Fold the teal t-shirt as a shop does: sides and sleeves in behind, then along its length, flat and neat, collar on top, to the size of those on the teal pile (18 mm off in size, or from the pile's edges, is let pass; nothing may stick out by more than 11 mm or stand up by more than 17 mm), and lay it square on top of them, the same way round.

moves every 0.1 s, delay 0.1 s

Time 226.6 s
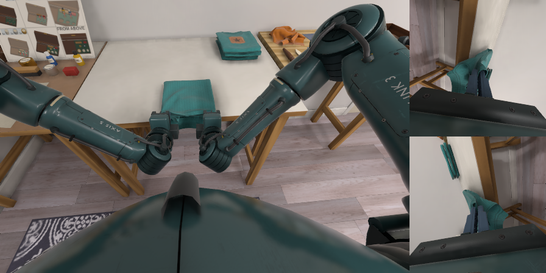C551 R504603357495531595502595469004e556531322 L469601355495531595498405531004e415536304 E494552

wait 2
R500500499 L500500499
R500500498e505507500 L500500498e494506499
R500500497e509508501 L500500497e493511498
R500499496e509508501 L500501496e494509498
R500499496e505507500 L501500496e496507498
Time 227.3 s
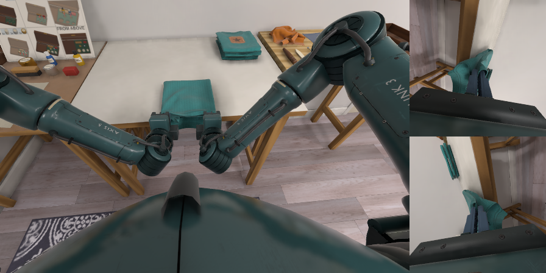C551 R504603356495531595502595469004e559535322 L469602354495531595498405531004e413539304 E494552

R501500496e505508500 L501500496e495507498
R500500497e505509500 L500500497e493508497
R500499497500500500503e506507500 L500500497500500500503e494508497
L500499499e495507497
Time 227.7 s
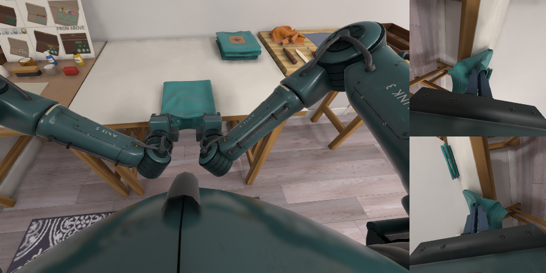C551 R504602354495531595502595469005e561537322 L469601352495531595498405531005e410542302 E494552

R500498500500500500505 L500498501500500500505e495506497
R500498501 L500498501
R500497501500500501504 L500498500500500500504
R500497501 L500497501
